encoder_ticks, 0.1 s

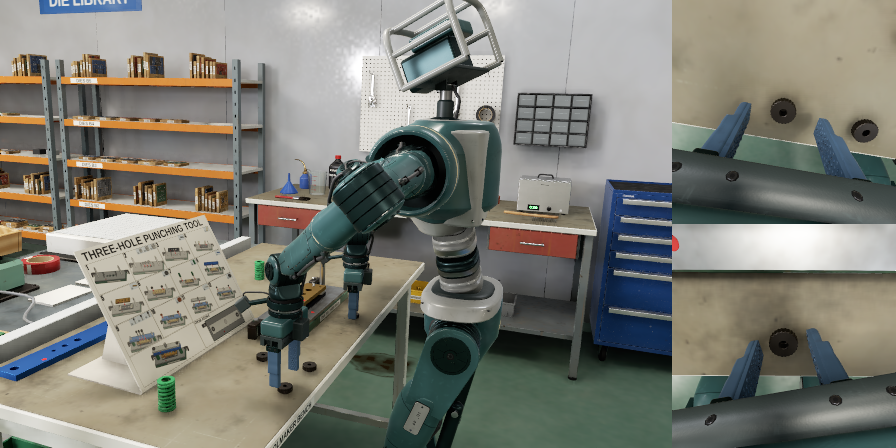R joints 75 14 -119 120 -121 71 -79, 242 -27 22, 0 0 -100, 23 -97 0, 48. L joints 71 96 -112 127 -117 57 38, 238 397 43, 0 0 -100, -3 -100 0, 68. Torso joints 471. Base. Camera -210 1334 561, 34 -92 -21, -94 -35 2
2904,2210,693,3413,676,2852,1154,48,2851,3135,768,3496,715,2692,2480,68,471,0,0,2048

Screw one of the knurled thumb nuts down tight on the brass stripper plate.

2896,2208,687,3404,667,2846,1152,48,2851,3135,768,3496,715,2691,2480,68,471,0,0,2048
